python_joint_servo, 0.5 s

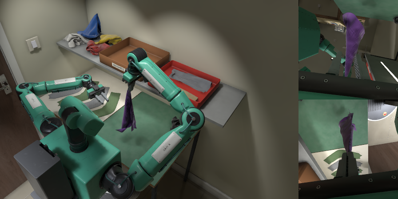R joints 121 17 -69 91 -56 103 -2, 431 27 1228, 0 21 -98, -100 0 0, 2. L joints 95 81 -96 114 -12 68 -87, 441 263 1001, -17 -96 -21, 98 -18 -1, 29. Torso joints 494. Base. Camera -263 -590 1960, 61 44 -66, 60 -80 3
right.servo_j([2.119, 0.293, -1.209, 1.588, -0.969, 1.801, -0.036])
right.gripper.move(0.002)
left.servo_j([1.653, 1.417, -1.680, 1.981, -0.216, 1.188, -1.515])
left.gripper.move(0.029)
torso.move(0.494)
base.move(0.000, 0.000, 0.000)

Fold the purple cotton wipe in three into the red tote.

right.gripper.move(0.000)
